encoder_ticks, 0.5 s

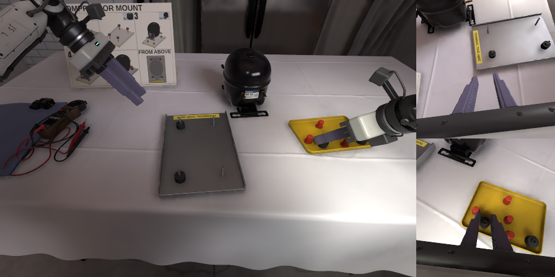R joints 114 65 -123 105 -94 42 19, 570 -294 789, 53 24 -82, 41 -91 0, 24. L joints 86 32 -61 44 -80 95 -68, 629 229 870, 7 -54 -84, -99 -13 0, 36. Torso joints 195. Base. Head 3 44. Camera 152 5 1168, 72 4 -69, 6 -100 0
3343,2785,645,3246,978,2529,2259,24,3031,2413,1351,2552,1133,3132,1270,36,195,0,0,2048,2086,2543

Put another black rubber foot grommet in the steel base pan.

3382,2787,676,3285,1001,2589,2267,22,3031,2413,1351,2551,1133,3133,1270,36,195,0,0,2048,2086,2543
